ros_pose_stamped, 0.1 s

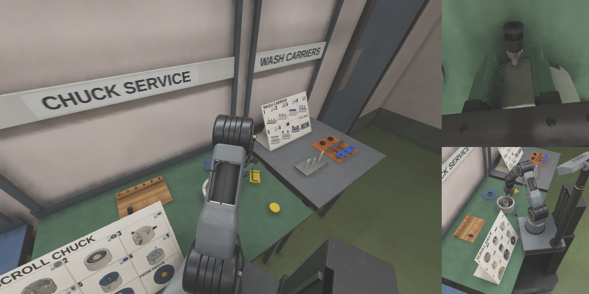R 201 -430 58, -1 0 -100, -91 41 1, 30. Base. Head -59 41. Camera -17 93 765, 39 -65 -65, -86 -51 0
pose: {position: {x: 0.2013, y: -0.4302, z: 0.0578}, orientation: {x: 0.543, y: -0.840, z: -0.002, w: 0.003}}
gripper: {position: 0.0301}
base: {forward: 0.0000, left: 0.0000, turn_left: 0.000}
head: {pan: -1.035, tilt: 0.713}

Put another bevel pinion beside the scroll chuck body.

pose: {position: {x: 0.1973, y: -0.4395, z: 0.0577}, orientation: {x: 0.542, y: -0.840, z: -0.002, w: 0.004}}
base: {forward: -0.0001, left: 0.0000, turn_left: -0.001}
